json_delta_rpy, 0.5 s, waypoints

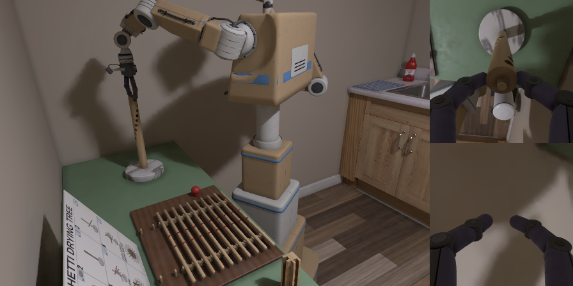R 358 -257 282, 89 11 -44, -7 99 11, 19, tips 0 -18 146, 0 17 146. L 505 295 374, 0 0 -100, 94 -35 0, 29, tips 0 23 146, 0 -22 146. Base. Camera -462 1095 654, 52 -76 -39, -84 -55 -5

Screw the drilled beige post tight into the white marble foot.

{"right": {"position": {"x": 0.1, "y": 0.2, "z": 0.2}, "rotation": {"roll": -0.1, "pitch": -0.1, "yaw": 0.0}, "thumb": {"thumb_x": 0.0, "thumb_y": -0.2, "thumb_z": 0.1}, "index": {"index_x": 0.0, "index_y": -0.3, "index_z": 0.4}}, "left": {"position": {"x": 0.3, "y": 0.8, "z": 0.2}, "rotation": {"roll": 0.3, "pitch": -0.2, "yaw": -30.2}, "grip": 0.11, "thumb": {"thumb_x": 0.0, "thumb_y": -25.8, "thumb_z": -11.1}, "index": {"index_x": 0.0, "index_y": 36.4, "index_z": -18.7}}}
